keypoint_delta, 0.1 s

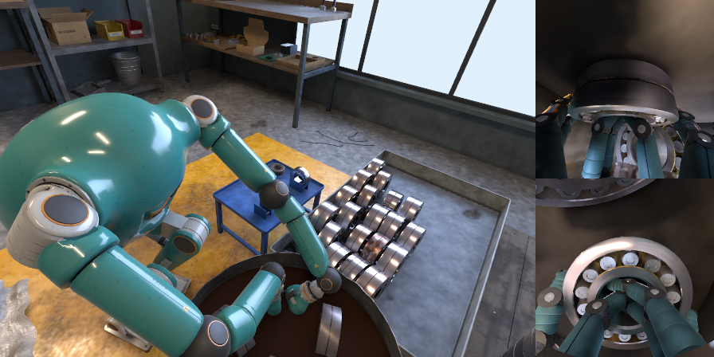R 47 911 463, 1 100 0, -51 0 86, 0, tips 0 19 134, 12 -15 138, -12 -15 138. L 52 893 464, -70 71 -9, 14 1 -99, 123, tips 0 69 146, 12 -70 146, -12 -71 146. Base. Camera 1114, 3 60 80, 100 -5 0

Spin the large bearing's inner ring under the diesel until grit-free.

R500506499489500492509500507t500513487i500487490m500488491 L501493498496499514501500485t500447499i500545503m500545503 B500500500
